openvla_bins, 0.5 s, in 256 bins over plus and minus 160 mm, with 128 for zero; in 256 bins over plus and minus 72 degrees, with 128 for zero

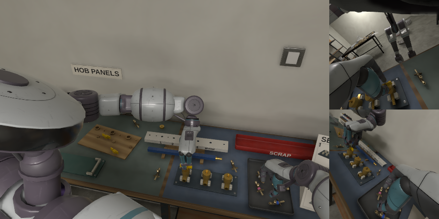R 398 294 1028, -5 75 66, -19 -66 73, 28, tips 21 24 153, 22 91 155, 9 54 93. L 89 231 1139, 3 83 56, 12 -56 82, 3, tips 21 -42 153, 24 -75 154, 9 -55 79. Base. Camera 954, -3 -81 -59

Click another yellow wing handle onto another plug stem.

128 128 128 128 128 128 59 128 128 128 128 128 128 128 128 128 59 93 141 125 73 87 24 128 131 128 127 126 128 128 131 137 128 128 128
